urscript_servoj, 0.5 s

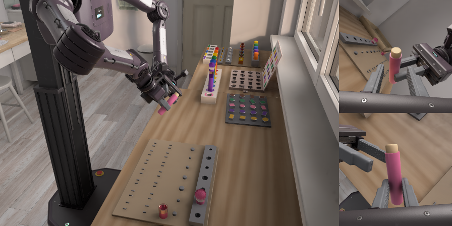R joints 74 49 -116 125 -21 -37 88, 374 -41 121, 37 43 -82, 76 -66 0, 22. L joints 47 45 -120 88 46 37 -74, 382 18 131, 25 -96 7, -66 -12 74, 41. Torso joints 794. Base. Camera 626 -1067 692, -19 85 -50, 98 22 0
servoj([1.2835, 0.8636, -2.0328, 2.1870, -0.3647, -0.6428, 1.5341]) # right
rq_move(205) # right
servoj([0.8185, 0.7831, -2.0870, 1.5435, 0.8090, 0.6410, -1.2907]) # left
rq_move(160) # left
set_torso([0.794])
set_base([0.000, 0.000, 0.0000])

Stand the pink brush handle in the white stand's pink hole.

servoj([1.2820, 0.8684, -2.0353, 2.1860, -0.3597, -0.6398, 1.5281]) # right
rq_move(255) # right
servoj([0.8090, 0.7616, -2.0750, 1.5288, 0.8085, 0.6359, -1.2859]) # left
set_base([0.000, 0.000, -0.0001])
